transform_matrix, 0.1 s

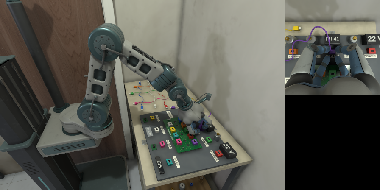R 631 -164 44, 51 0 -86, -61 -70 -36, 30, tips 0 -25 158, 25 0 157, 0 24 157, -24 0 158. Base. Camera 295 -598 562, 14 82 -56, 98 -20 -5
matrix: 0.606 -0.613 0.507 0.631 -0.710 -0.704 -0.003 -0.164 0.358 -0.358 -0.862 0.044; gripper: 0.030; thumb: 0.000 -0.025 0.158; index: 0.025 0.000 0.157; middle: 0.000 0.024 0.157; ring: -0.024 0.000 0.158
base: 0.000 0.000 0.000

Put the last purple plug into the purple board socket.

matrix: 0.606 -0.613 0.507 0.631 -0.710 -0.704 -0.003 -0.164 0.359 -0.358 -0.862 0.046; thumb: 0.000 -0.024 0.158
